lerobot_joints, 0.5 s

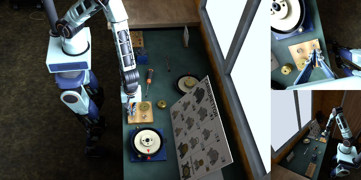R joints 36 39 -19 117 26 28 19, 297 -336 50, 0 0 -100, -100 5 0, 2. Torso joints 443. Camera 252 -1069 1160, 6 62 -78, 99 -10 -1
{"j1.pos": 35.9, "j2.pos": 39.2, "j3.pos": -18.7, "j4.pos": 117.0, "j5.pos": 26.1, "j6.pos": 27.5, "j7.pos": 18.8, "grip.pos": 2, "t1.pos": 442.5}

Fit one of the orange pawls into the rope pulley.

{"j1.pos": 34.2, "j2.pos": 36.2, "j3.pos": -21.2, "j4.pos": 116.1, "j5.pos": 24.1, "j6.pos": 31.7, "j7.pos": 20.5, "grip.pos": 0, "t1.pos": 442.6}
